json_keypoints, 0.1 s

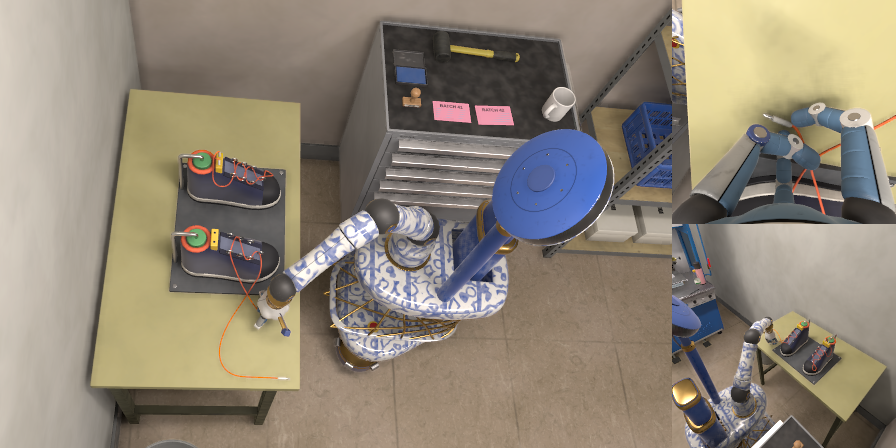R 515 285 1, 9 -1 -100, 99 -8 9, 26, tips 0 28 101, 15 9 133, -16 9 133. Base. Camera 627 930 1962, -14 -44 -89, -99 -2 17
{"arm": {"points": [504.5, 286.6, 120.4, 491.9, 286.9, -1.2, 538.0, 283.3, 2.9], "thumb": [0.0, 28.2, 100.9], "index": [15.4, 8.8, 132.8], "middle": [-15.5, 8.7, 132.9]}, "base": [0.0, 0.0, 0.000]}

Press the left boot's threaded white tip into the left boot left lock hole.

{"arm": {"points": [504.3, 286.4, 120.6, 491.7, 286.7, -1.0, 537.8, 283.2, 3.1], "thumb": [0.0, 28.2, 102.8], "index": [16.1, 8.2, 132.7], "middle": [-15.3, 8.5, 133.0]}}
